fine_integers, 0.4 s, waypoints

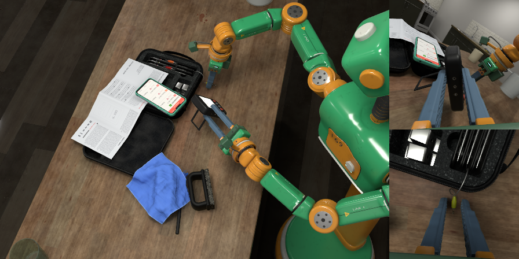R 278 -479 920, 18 -13 -97, -61 -79 -1, 22. L 360 -302 1018, 10 -99 -7, -77 -12 63, 25. Camera 672 398 2124, -19 -51 -84, -90 44 -7
27800,-47864,92036,28945,-9866,3353,2232,36015,-30203,101829,15642,-6545,7518,2462

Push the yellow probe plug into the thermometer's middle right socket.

27911,-47976,91477,28907,-9853,3395,2232,35979,-30170,101873,15616,-6530,7520,96
